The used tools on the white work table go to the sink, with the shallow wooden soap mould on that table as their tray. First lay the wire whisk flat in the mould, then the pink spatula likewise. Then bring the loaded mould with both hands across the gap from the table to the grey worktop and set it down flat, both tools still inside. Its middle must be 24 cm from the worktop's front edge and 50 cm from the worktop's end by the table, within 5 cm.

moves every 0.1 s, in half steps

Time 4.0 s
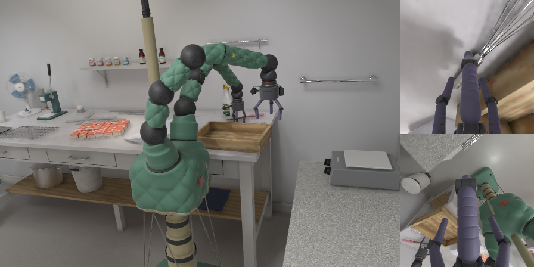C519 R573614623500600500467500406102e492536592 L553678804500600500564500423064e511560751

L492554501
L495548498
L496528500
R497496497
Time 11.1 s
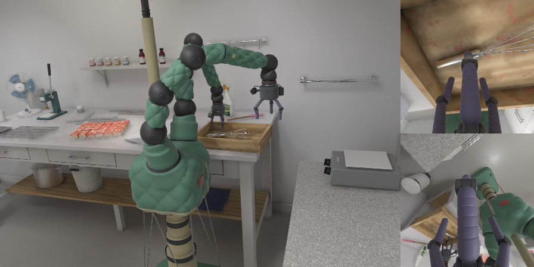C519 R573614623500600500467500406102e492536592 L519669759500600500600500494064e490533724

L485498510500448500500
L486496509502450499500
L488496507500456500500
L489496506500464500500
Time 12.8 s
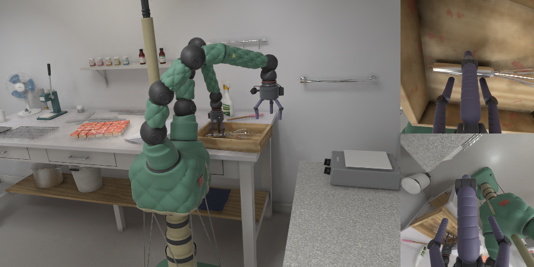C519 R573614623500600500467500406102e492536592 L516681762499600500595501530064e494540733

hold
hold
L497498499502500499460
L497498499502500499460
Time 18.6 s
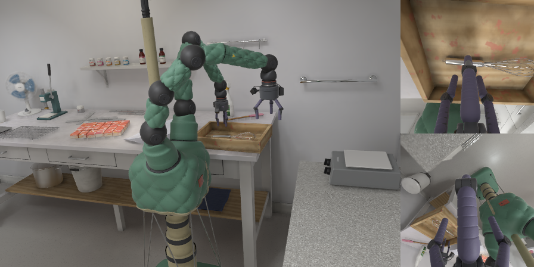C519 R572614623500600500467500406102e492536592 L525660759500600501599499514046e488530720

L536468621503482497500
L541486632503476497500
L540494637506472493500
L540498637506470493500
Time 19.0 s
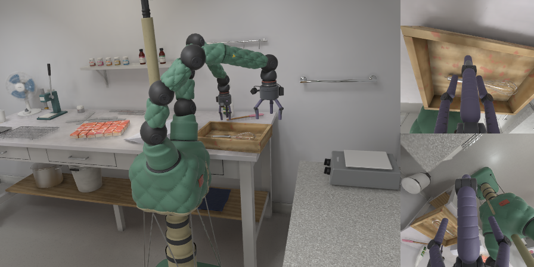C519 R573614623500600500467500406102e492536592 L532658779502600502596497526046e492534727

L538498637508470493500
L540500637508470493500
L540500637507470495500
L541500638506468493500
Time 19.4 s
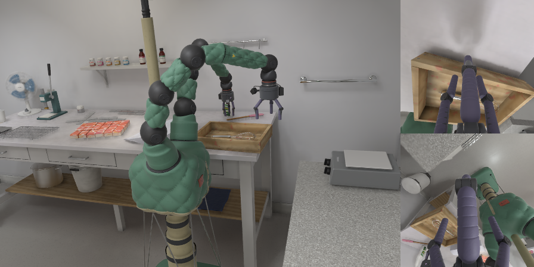C519 R573614623500600500467500406102e492536592 L539658801505600506591493542046e498542738

L541502638506468493500
L541502638508468493500
L540506637509468495500
L539510635509470495500
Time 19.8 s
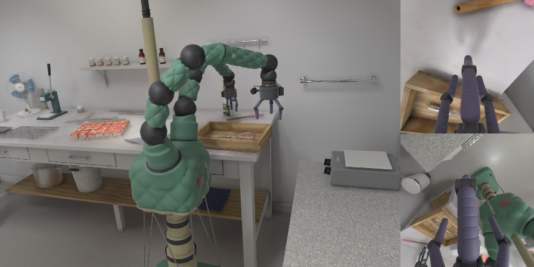C519 R573614623500600500467500406102e492536592 L545659820506599509583490555046e503553749

L539518635509470495500
L538526631506474493500
L536538621506478493500
L533546612505484496500
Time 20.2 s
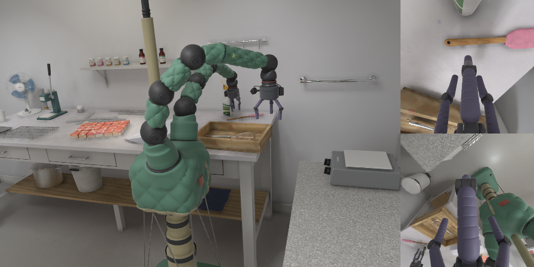C519 R573614623500600500467500406102e492536592 L552663842507599513574486566046e509572761

L525560591505488496500
L519570568
L510572543504496499500
L504562522
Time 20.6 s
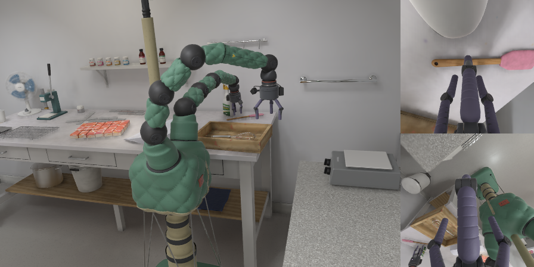C519 R573614623500600500467500406102e492536591 L556675855507599515570484570046e512595768

L501542508
hold
hold
L497500497
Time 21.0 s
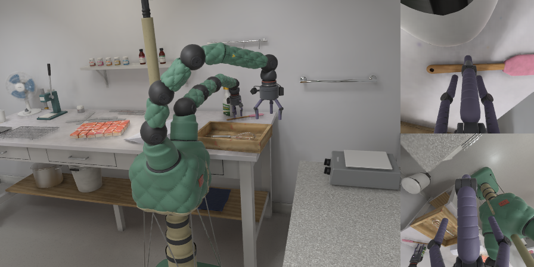C519 R573614623500600500467500406102e492536591 L556679856507598516570484570046e513601769

hold
hold
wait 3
L496496495
L497496493
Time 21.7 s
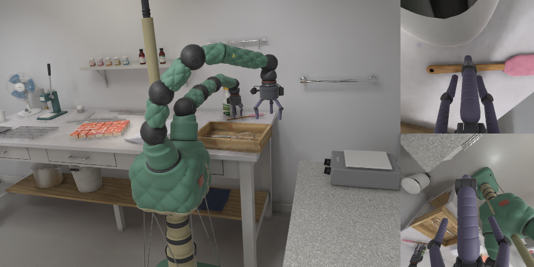C519 R573614623500600500467500406102e492536591 L556680856507598516570484570046e513601769

hold
hold
hold
hold
L495496498
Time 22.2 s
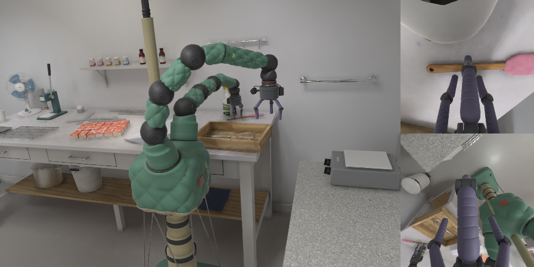C519 R573614623500600500467500406102e492536591 L556680855507598516570484570046e513600769

L493500498498500501500
L492504496496500501500
L492508496
L494512496
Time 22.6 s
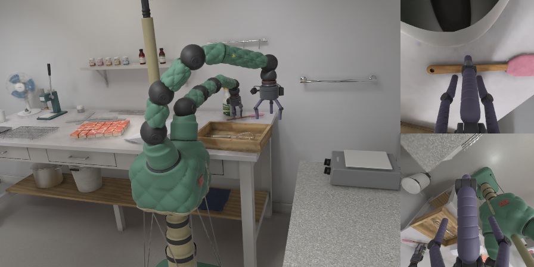C519 R573614623500600500467500406102e492536591 L555681855507599514570485570046e513603769

L495510498
L494512496
L497510497
L497510497
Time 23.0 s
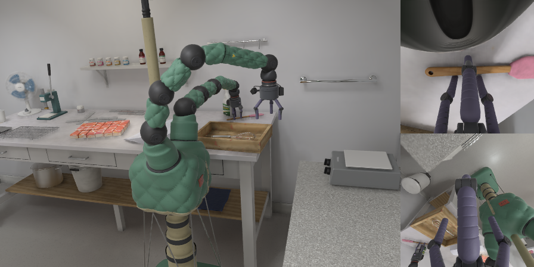C519 R573614623500600500467500406102e492536591 L555683855507599514570485570046e513605770

L497512497
L497512497
L497496497
hold
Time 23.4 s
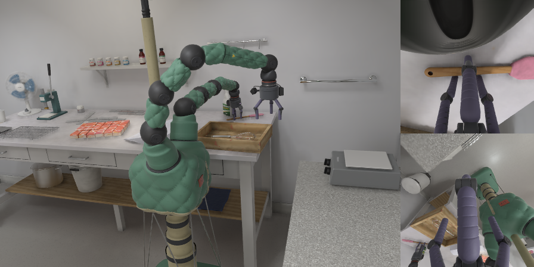C519 R573614623500600500467500406102e492536591 L555684855506599514570485570046e513606770

hold
hold
hold
hold
L497498497500502500460
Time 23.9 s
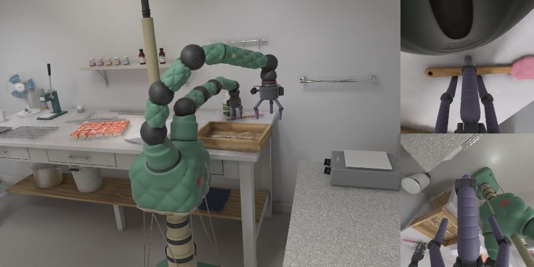C519 R573614623500600500467500406102e492536592 L555684855507599514570485570046e513606770

L497498497500502500460
L497498497500500500460
hold
hold
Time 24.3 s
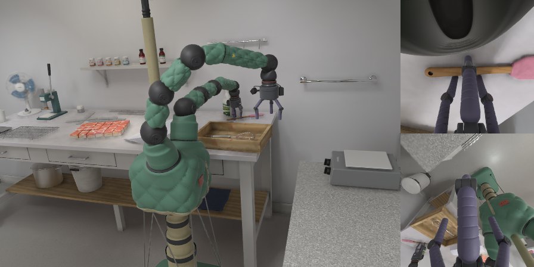C519 R573614623500600500467500406102e492536592 L555684855506599514570486570045e513606770

L497498497502500499460
L497498497500500500471
hold
hold
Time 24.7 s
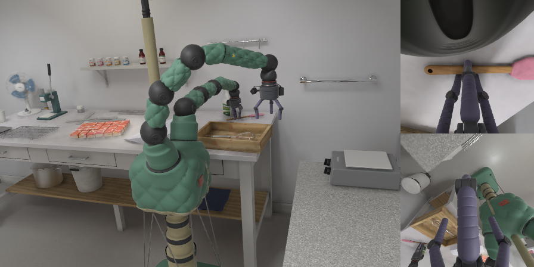C519 R573614623500600500467500406102e492536592 L555684855506599514570486570027e513606770

hold
hold
hold
L498482494
L498466494
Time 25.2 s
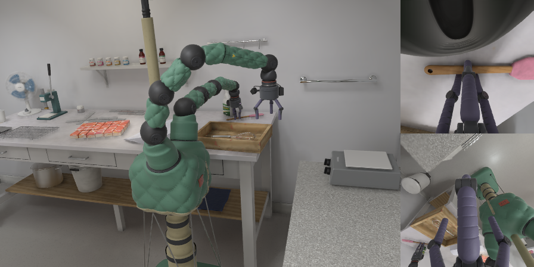C519 R573614623500600500467500406102e492536592 L555684855506599514570486570026e513606770

L496440489
L492420478
L485406461
L480404441
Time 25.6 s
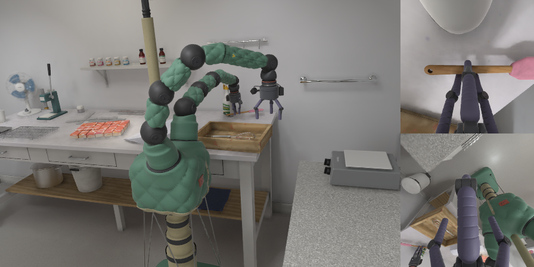C519 R573614623500600500467500406102e492536591 L555674853506599514570486570026e512593768

L478416429
L478434425
L480454435
L482470447
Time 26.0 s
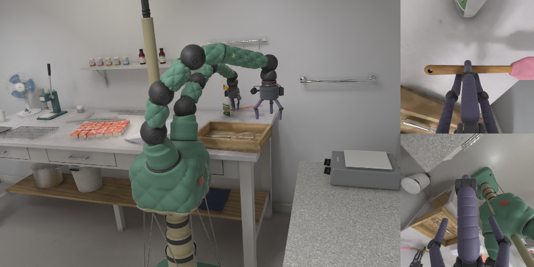C519 R573614623500600500467500406102e492536591 L552663842506599514570485570026e509572761

L487482466
hold
hold
hold
hold
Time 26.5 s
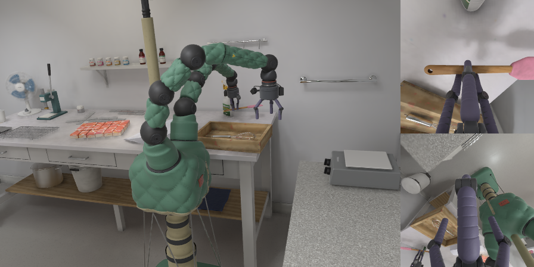C519 R573614623500600500467500406102e492536592 L551661838506599514570486570026e508567758

L497494497
L497494497501500497500
R498500505500500500464 L495494493
R503504518 L491494482
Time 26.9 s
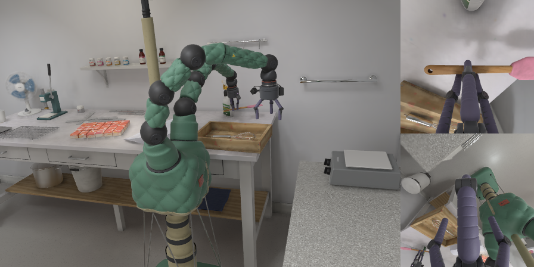C519 R573614623500600500467500406102e492536592 L550661838507599514570485570026e508567758

R508512540502498499500 L487494466500504500500
R515522565503498497500 L482494447500506500500
R520530589505496496500 L478492429500514500500
R525538608510492492500 L471492410500522500500
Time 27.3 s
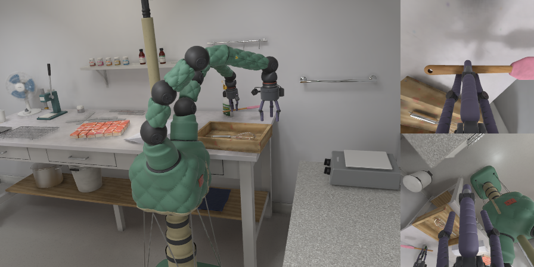C519 R576618634501600501468501405066e496538596 L548661830507599514573485567026e506561754

R528542622514488491500 L467490399499530498500
R530544627519484487500 L463492394499536498500
R530546632522482483500 L463492394500538500500
R529548634523480483500 L465492394500540500500
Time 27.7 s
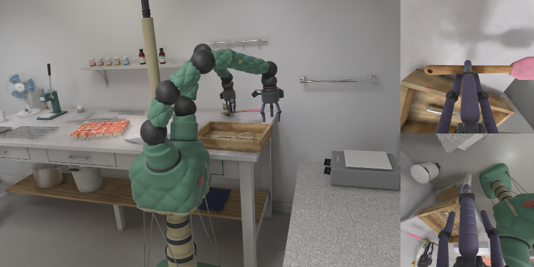C519 R580625651506599509476510404066e501543605 L544660816510599513583485554026e501549745

R527548635523480483500 L465492394498540501500
R527548635525480482500 L465492394498542501500
R524548634525480480500 L465492394498542501500
R522550635525478480500 L465492394500542500500
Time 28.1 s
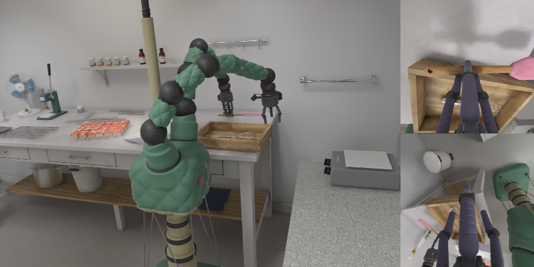C519 R585634676513596524489525404066e506549614 L538659797512599510594485531026e496541736

R520552633525478480500 L464496392499538498500
R517554632525478482500 L463500388499534498500
R515554633525480482500 L463516390497526499500
R511556633525480482500 L466538397498518501500
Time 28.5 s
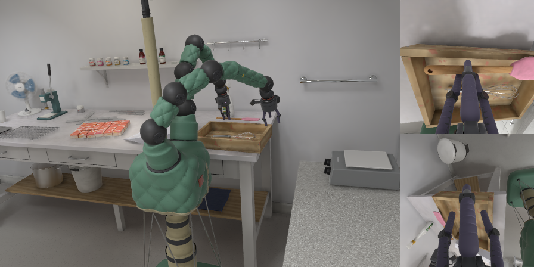C519 R589643697518591538503538407066e510557624 L533661780514599508598485514026e491535728

R504558631523482483500 L471562417
R497562629520484484500 L479578444
R486562618517486487500 L486582467
R474560603513490489500 L491576482
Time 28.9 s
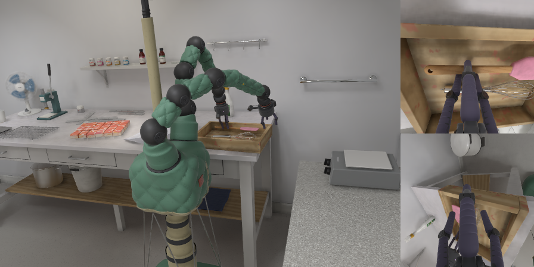C519 R588653717521585548514546412066e512567634 L530673771514599507598486511026e493538729

R468552580 L495562493
R464540554 L496546495
R471528532504498499500 L497530497502500499513
R480514516 L497516497
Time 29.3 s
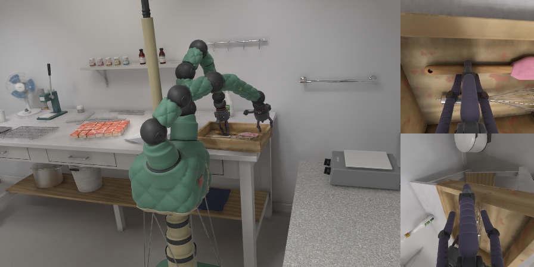C519 R584660726522583551517548414066e511572641 L529681770513599507598486511027e496543734

hold
hold
hold
hold
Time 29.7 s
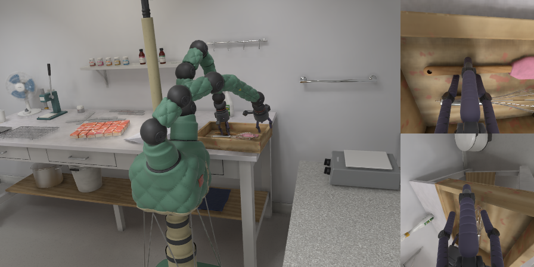C519 R583661726522583551517548414066e511572641 L529682770514599507598486511040e496543734

hold
hold
hold
R497496497
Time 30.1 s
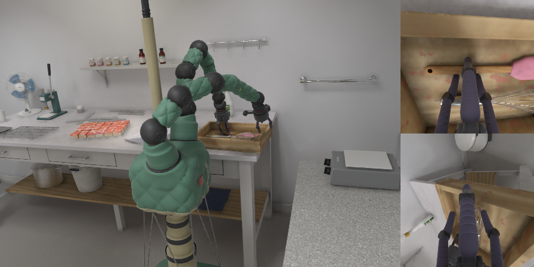C519 R583661726522583551517548414066e511572641 L529682770514599507598486511040e496543734

R495494498 L498498501
R494494496
hold
hold
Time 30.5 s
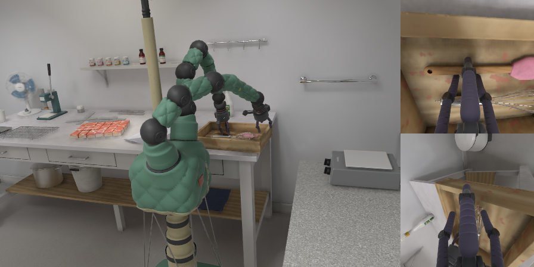C519 R583660726522583551517549414066e511572641 L529682771514599507598486511040e496543734

L498498501499500498500
R497496499
hold
hold
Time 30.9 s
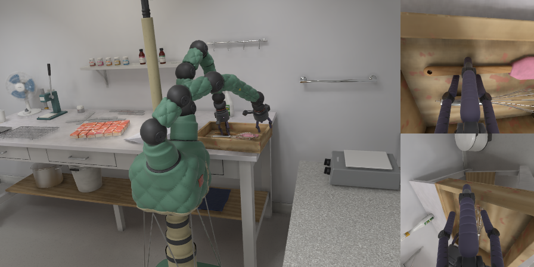C519 R583660726522583551517548414066e511572641 L529682771514599507598485511040e496544734

hold
hold
hold
hold
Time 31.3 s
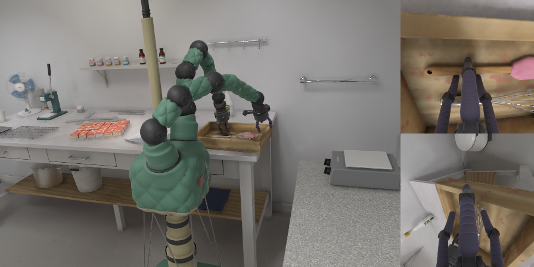C519 R583660726522583551517548414066e511572641 L529682771514599506598485511039e496544734

hold
hold
R497508499 L497482499
R497522499 L497466499
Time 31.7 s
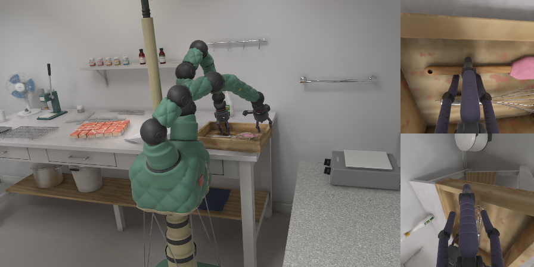C519 R583661726522583551517548414066e511572641 L529681771514599507598485511039e496543734

R497542499 L495440498502498499500
R497556499 L486420497504494499500
R497564499 L467408491507484495500
R498564501 L446408488511474494526
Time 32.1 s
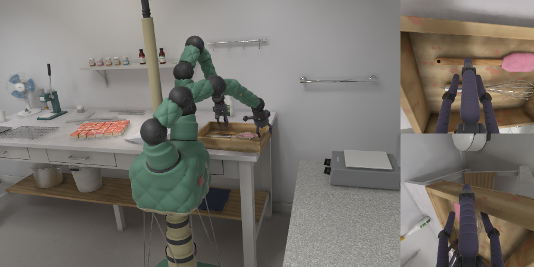C519 R583669726521583551517548414066e513577642 L528671770515599509598484514040e491537727

R498552501 L424426484512464491500
R496540501499500498460 L407448479514460491500
R497524499499500498460 L395472477514458491500
R497512499499500498460 L391488476516458492500
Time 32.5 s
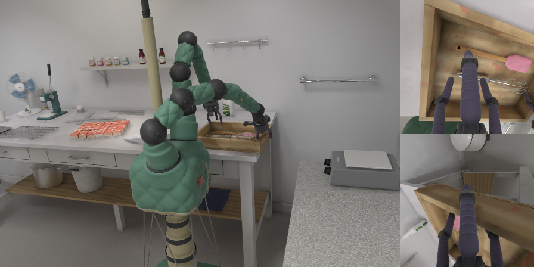C519 R583677727522583551517548414064e514582643 L513661767517596520591477534065e483529713

L389496477516458492500e474504420
R497498499502500499460 L389500477516460492500e480520407
R497496499502500499460 L394502478512466493500e489534406
R497494499500500500490 L402502479509474497500e497538405
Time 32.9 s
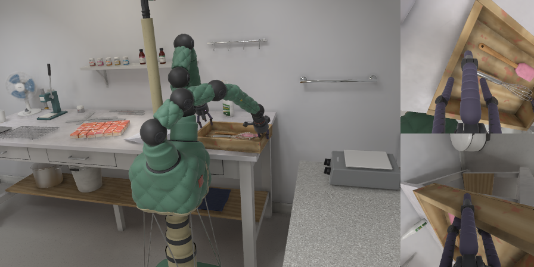C519 R583677727522583551517548414028e514583643 L497662764516594531581469550066e479531698

R497494499500500500490 L419502483507482497500e506534430
R497494499500500500490 L437502485e510528453
L460500491e509514478
Le504510494
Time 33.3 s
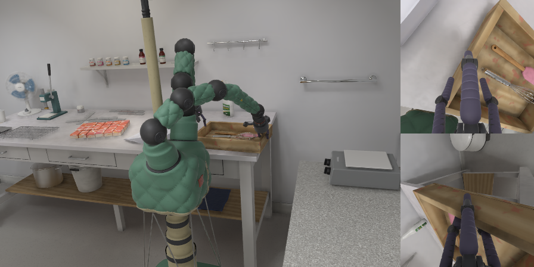C519 R583677727522583551517548414028e514582644 L488662762515593535578467554066e480536687

L490498497
hold
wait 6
L495498498
hold
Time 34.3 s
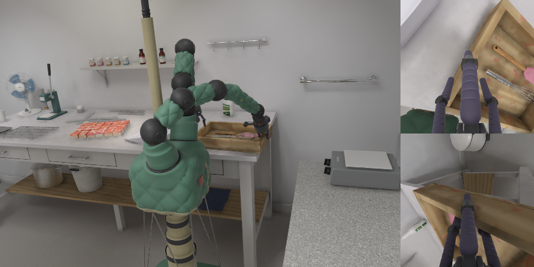C519 R583677727522583551517548414028e514582644 L487662762515593535578467554066e480537687

hold
hold
L496516500
L496534500
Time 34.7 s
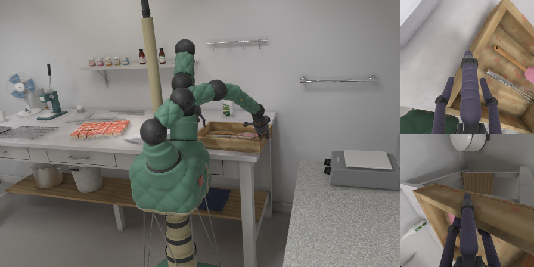C519 R583677727522583551517548414028e514582644 L487663762515593535578467554065e480537687

L497560499
L497574499
L497572497
L495558498
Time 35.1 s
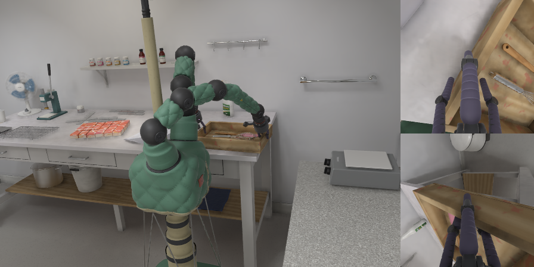C519 R583677727522583551517548414028e514582644 L487675762515593534578467554066e479545690

L495536498
hold
L497504499
L497500499500500500460
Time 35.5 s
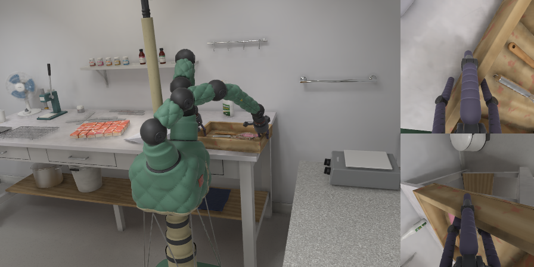C519 R583677727522583551518548414028e514582644 L487678762515593535578467554066e479549691

L497498499500500500460
L497498499500500500460
hold
L497496499500500500460
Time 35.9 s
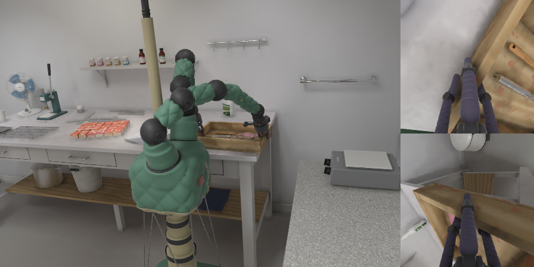C519 R583677727522583551518548414028e514582644 L487678762515593534578467554029e479550691

L497496497500500500461
hold
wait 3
R503478497 L499480498
R507462495 L502466495
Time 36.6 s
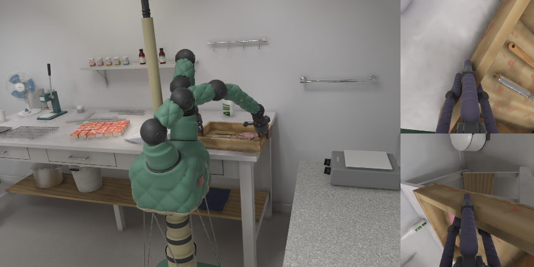C519 R583677727522583551518548414028e514582644 L487678761515593534578467554028e479549691

R512450493 L509454495
R518446491 L514452493
R514458491 L511462494
R508468493
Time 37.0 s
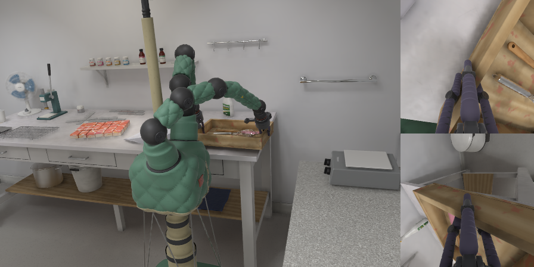C519 R585672726521584550518547414028e514580643 L489673760515593533578468554028e479543691

hold
hold
hold
hold
